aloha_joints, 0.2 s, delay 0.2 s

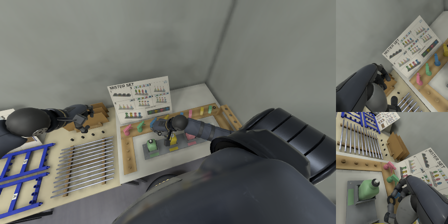R joints -6 36 -30 119 23 -56 6, 383 -146 163, 1 0 -100, 82 57 1, 9, tips 18 29 106, 18 63 108, 7 44 66, -10 42 59, -22 41 53. L joints 80 51 -90 121 53 -60 50, 500 120 373, 0 0 -100, -88 48 0, 24, tips 16 -20 106, 17 -74 107, 6 -44 74, -10 -40 66, -21 -39 59. Torso joints 930. Base. Head -31 56. Camera 111 -37 829, 48 -29 -83, -52 -85 0
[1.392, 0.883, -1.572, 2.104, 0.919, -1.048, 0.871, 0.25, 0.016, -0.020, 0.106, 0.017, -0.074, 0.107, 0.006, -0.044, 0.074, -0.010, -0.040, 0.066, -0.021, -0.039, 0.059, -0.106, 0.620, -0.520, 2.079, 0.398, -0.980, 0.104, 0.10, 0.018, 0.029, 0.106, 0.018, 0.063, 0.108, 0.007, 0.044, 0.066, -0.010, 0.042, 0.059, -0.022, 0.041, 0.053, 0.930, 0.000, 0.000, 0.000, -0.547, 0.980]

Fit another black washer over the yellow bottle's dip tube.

[1.391, 0.883, -1.572, 2.102, 0.919, -1.048, 0.870, 0.25, 0.016, -0.020, 0.106, 0.017, -0.074, 0.107, 0.006, -0.044, 0.073, -0.010, -0.040, 0.065, -0.021, -0.039, 0.059, -0.347, 0.725, -0.358, 2.152, 0.341, -0.868, 0.228, 0.00, 0.018, 0.032, 0.105, 0.019, 0.058, 0.106, 0.007, 0.044, 0.066, -0.010, 0.041, 0.059, -0.022, 0.041, 0.053, 0.930, 0.000, 0.000, 0.000, -0.547, 0.979]
